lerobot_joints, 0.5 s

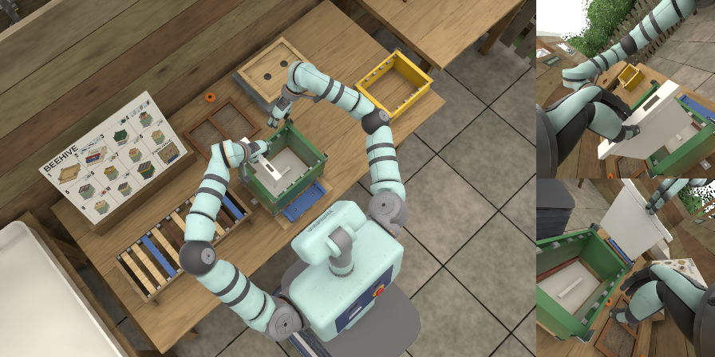R joints 81 61 -36 77 148 -113 -17, 571 -220 275, 1 1 -100, -2 100 1, 34, tips 13 16 104, 18 62 105, 3 63 105. L joints 144 46 -108 87 -33 56 119, 486 -59 373, 0 -8 -100, 0 100 -8, 17, tips 13 -23 104, 18 -52 105, 4 -53 105. Torso joints 156. Base. Camera 48 284 1740, 26 -22 -94, -66 -75 -1
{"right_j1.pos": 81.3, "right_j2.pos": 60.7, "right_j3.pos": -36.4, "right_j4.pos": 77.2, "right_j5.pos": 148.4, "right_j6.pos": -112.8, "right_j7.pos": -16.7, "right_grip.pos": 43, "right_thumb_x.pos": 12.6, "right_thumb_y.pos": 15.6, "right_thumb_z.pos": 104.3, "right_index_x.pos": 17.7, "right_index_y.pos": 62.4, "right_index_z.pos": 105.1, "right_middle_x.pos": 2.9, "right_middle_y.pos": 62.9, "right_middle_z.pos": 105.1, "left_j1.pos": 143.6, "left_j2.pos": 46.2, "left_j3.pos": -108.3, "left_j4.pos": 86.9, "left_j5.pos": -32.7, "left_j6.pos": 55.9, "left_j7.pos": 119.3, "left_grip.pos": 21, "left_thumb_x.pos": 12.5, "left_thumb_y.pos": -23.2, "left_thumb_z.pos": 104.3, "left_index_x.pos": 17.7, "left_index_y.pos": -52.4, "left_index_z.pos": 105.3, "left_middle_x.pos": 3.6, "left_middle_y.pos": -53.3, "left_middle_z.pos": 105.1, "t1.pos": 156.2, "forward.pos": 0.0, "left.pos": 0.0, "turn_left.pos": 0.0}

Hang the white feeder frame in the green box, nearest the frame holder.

{"right_j1.pos": 81.2, "right_j2.pos": 60.8, "right_j3.pos": -36.4, "right_j4.pos": 77.3, "right_j5.pos": 148.4, "right_j6.pos": -112.8, "right_j7.pos": -16.8, "right_grip.pos": 43, "right_thumb_x.pos": 12.8, "right_thumb_y.pos": 15.7, "right_thumb_z.pos": 104.3, "right_index_x.pos": 17.7, "right_index_y.pos": 62.4, "right_index_z.pos": 105.2, "right_middle_x.pos": 3.0, "right_middle_y.pos": 63.0, "right_middle_z.pos": 105.0, "left_j1.pos": 140.8, "left_j2.pos": 44.4, "left_j3.pos": -108.6, "left_j4.pos": 89.8, "left_j5.pos": -32.2, "left_j6.pos": 48.6, "left_j7.pos": 121.3, "left_grip.pos": 3, "left_thumb_x.pos": 14.6, "left_thumb_y.pos": -38.8, "left_thumb_z.pos": 99.7, "left_index_x.pos": 16.9, "left_index_y.pos": -41.6, "left_index_z.pos": 102.2, "left_middle_x.pos": 3.8, "left_middle_y.pos": -48.4, "left_middle_z.pos": 103.2, "t1.pos": 156.1, "forward.pos": 0.1, "left.pos": 0.1, "turn_left.pos": 0.0}
